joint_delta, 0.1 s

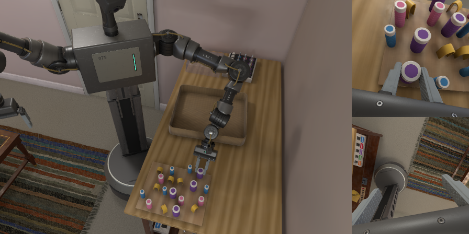R joints -17 139 29 108 -75 44 134, 432 -424 472, 0 0 -100, 0 -100 0, 110. L joints 79 52 -121 100 -9 -15 -93, 586 281 61, 53 -41 -74, -61 -79 0, 32. Torso joints 857. Base. Camera 1154 -25 1194, -63 19 -75, 29 96 1

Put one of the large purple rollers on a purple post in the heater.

R501499500502500500501500 L529528512553468453540494 B500500500
